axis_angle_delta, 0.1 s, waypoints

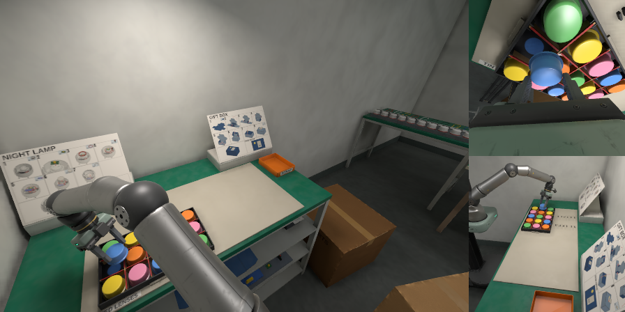R 556 250 99, -28 -31 -91, 73 -68 1, 57. Base. Camera 9 103 708, 73 -45 -52, -52 -85 0

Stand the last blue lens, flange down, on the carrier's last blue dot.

position: -0.7 2.6 -1.1; rotation: 0.05 0.08 -1.00 1.8; gripper: 5.1
base: 0.0 0.0 0.0
